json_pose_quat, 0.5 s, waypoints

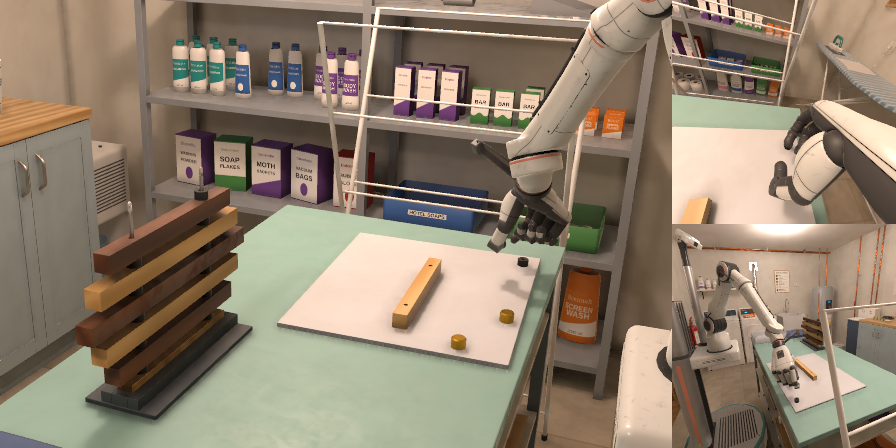R 420 -512 64, 33 -12 -94, -39 -92 -2, 18, tips 24 39 155, 24 94 157, 9 62 105, -14 57 94, -30 55 85. Base. Camera 221 1047 664, 32 -88 -34, -94 -35 2
{"arm": {"position": [0.420, -0.512, 0.064], "rotation": [0.028, 0.964, -0.195, 0.177], "gripper": 0.018, "thumb": [0.024, 0.039, 0.155], "index": [0.024, 0.094, 0.157], "middle": [0.009, 0.062, 0.105], "ring": [-0.014, 0.057, 0.094], "little": [-0.030, 0.055, 0.085]}, "base": [0.000, 0.000, 0.000]}

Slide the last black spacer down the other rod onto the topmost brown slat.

{"arm": {"position": [0.395, -0.539, 0.044], "rotation": [0.047, 0.951, -0.254, 0.170], "gripper": 0.019, "thumb": [0.024, 0.038, 0.155], "ring": [-0.014, 0.057, 0.093], "little": [-0.030, 0.055, 0.084]}}
